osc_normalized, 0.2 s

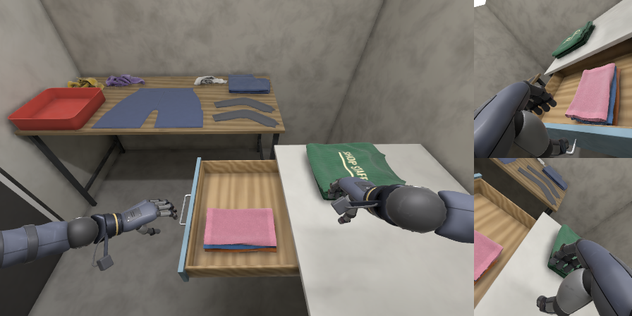R 423 -267 1023, 7 0 -100, 100 0 7, 56, tips 15 12 124, 21 82 126, 4 82 125, -13 82 121, -28 85 109. L 449 230 882, 25 -34 -91, -53 74 -42, 55, tips 15 -12 124, 21 -82 125, 4 -81 125, -13 -82 121, -28 -84 109. Base. Head 0 45. Camera 131 0 1497, 71 0 -71, 0 -100 0

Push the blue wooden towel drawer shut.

[0.000, 0.000, 0.000, 0.000, 0.000, 0.000, -0.16, 0.000, 0.000, 0.000, 0.000, 0.000, 0.000, 0.000, 0.000, 0.000, 0.000, 0.000, 0.000, 0.000, 0.000, 0.000, -0.006, 0.025, -0.041, -0.030, -0.018, -0.016, 0.08, 0.000, -0.006, 0.000, 0.000, 0.006, 0.000, 0.000, 0.006, 0.000, 0.000, 0.006, 0.000, 0.000, 0.014, 0.000, 0.000, 0.000, 0.000, 0.000, 0.000]
